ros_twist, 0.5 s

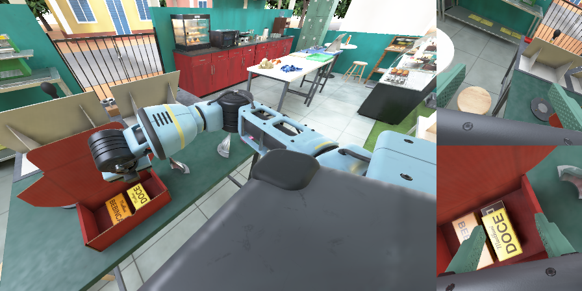R 543 -72 984, 44 -9 -89, -23 -97 -2, 66. L 453 448 1301, 94 3 -33, 8 -99 13, 110. Base. Head -45 43. Camera 136 -58 1388, 52 -52 -68, -70 -71 0

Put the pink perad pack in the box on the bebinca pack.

right_twist: {linear: {x: -0.046, y: -0.258, z: 0.062}, angular: {x: 0.09, y: -0.18, z: -0.71}}
right_gripper: {position: 0.071}
left_twist: {linear: {x: 0.000, y: 0.000, z: 0.000}, angular: {x: 0.00, y: 0.00, z: 0.00}}
left_gripper: {position: 0.110}
cmd_vel: {linear: {x: 0.000, y: 0.000}, angular: {z: 0.000}}
head: {pan: 0.00, tilt: 0.00}
